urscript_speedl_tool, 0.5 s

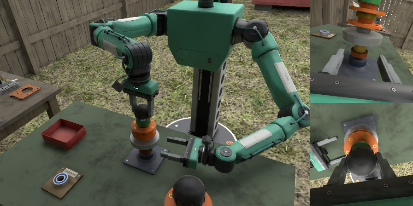R -64 483 655, 0 100 1, -86 0 50, 57. L 19 633 625, -94 0 33, 33 0 94, 70. Base. Camera 715, -2 57 82, 100 4 0

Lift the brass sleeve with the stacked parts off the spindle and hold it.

speedl(in_tool([-0.047, 0.155, -0.021, 0.01, 0.00, 0.00]), a=5) # right
rq_move(146) # right
speedl(in_tool([-0.011, 0.001, 0.099, 0.00, 0.00, 0.00]), a=5) # left
rq_move(111) # left
set_base([0.000, 0.000, 0.000])
